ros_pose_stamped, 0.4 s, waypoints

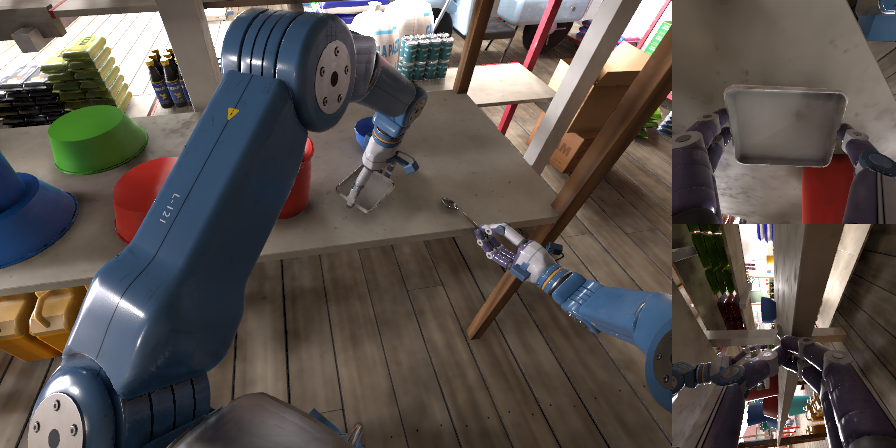R 717 63 730, 39 92 -11, 1 -12 -99, 0, tips 0 -2 143, 12 5 146, -12 4 145. L 647 330 776, 2 22 -98, -100 4 -1, 115, tips 0 67 146, 12 -65 147, -12 -65 148. Camera 139 47 1289, 53 40 -74, 59 -81 -1
right_pose: {position: {x: 0.7174, y: 0.0634, z: 0.7297}, orientation: {x: -0.734, y: 0.126, z: -0.152, w: 0.650}}
right_gripper: {position: 0.0000}
right_thumb: {thumb_x: 0.0000, thumb_y: -0.0024, thumb_z: 0.1434}
right_index: {index_x: 0.0115, index_y: 0.0047, index_z: 0.1456}
right_middle: {middle_x: -0.0115, middle_y: 0.0038, middle_z: 0.1454}
left_pose: {position: {x: 0.6468, y: 0.3300, z: 0.7761}, orientation: {x: -0.688, y: 0.717, z: 0.074, w: 0.082}}
left_gripper: {position: 0.1151}
left_thumb: {thumb_x: 0.0000, thumb_y: 0.0671, thumb_z: 0.1459}
left_index: {index_x: 0.0115, index_y: -0.0651, index_z: 0.1472}
left_middle: {middle_x: -0.0115, middle_y: -0.0649, middle_z: 0.1477}

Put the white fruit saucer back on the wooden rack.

right_pose: {position: {x: 0.7177, y: 0.0634, z: 0.7294}, orientation: {x: -0.735, y: 0.126, z: -0.152, w: 0.649}}
right_gripper: {position: 0.0003}
right_thumb: {thumb_x: 0.0000, thumb_y: -0.0009, thumb_z: 0.1434}
right_index: {index_x: 0.0115, index_y: 0.0027, index_z: 0.1447}
right_middle: {middle_x: -0.0115, middle_y: 0.0022, middle_z: 0.1453}
left_pose: {position: {x: 0.6293, y: 0.3178, z: 0.7487}, orientation: {x: -0.713, y: 0.700, z: 0.028, w: 0.024}}
left_gripper: {position: 0.1003}
left_thumb: {thumb_x: 0.0000, thumb_y: 0.0538, thumb_z: 0.1486}
left_index: {index_x: 0.0115, index_y: -0.0549, index_z: 0.1491}
left_middle: {middle_x: -0.0115, middle_y: -0.0555, middle_z: 0.1497}
